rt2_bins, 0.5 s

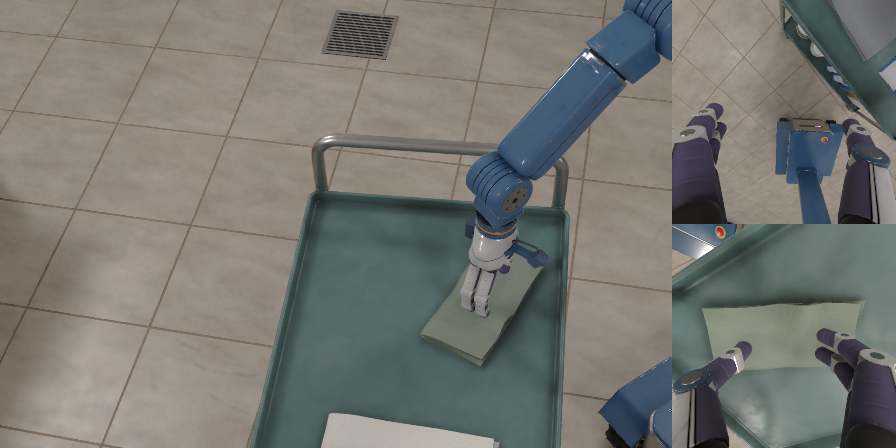R 616 -246 862, 1 -1 -100, 90 44 1, 71, tips 0 -45 145, 12 44 146, -12 43 147. L 658 225 826, 0 0 -100, 0 -100 0, 126, tips 0 75 145, 12 -74 147, -12 -74 147. Camera 1274 558 2261, -29 -57 -77, -85 52 -7

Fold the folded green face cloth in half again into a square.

0 130 129 108 130 126 128 110 128 128 128 128 128 128 128 128 128 128 128 128 128 128 128 0 128 128 128 128 128 128 128 128 128
